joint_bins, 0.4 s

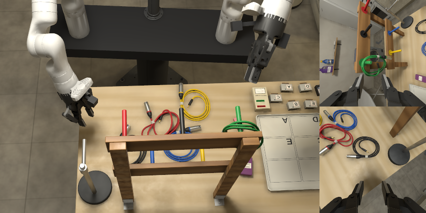R joints 6 24 3 97 -24 43 75, 588 -212 961, 29 27 -92, 87 -47 13, 40. L joints 17 1 24 78 -29 50 111, 625 277 1340, 80 -27 -54, -57 -4 -82, 40. Camera 1172 37 2215, -45 0 -89, -3 100 2

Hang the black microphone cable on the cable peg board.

162 165 142 91 127 125 58 120 128 128 128 128 128 128 128 119
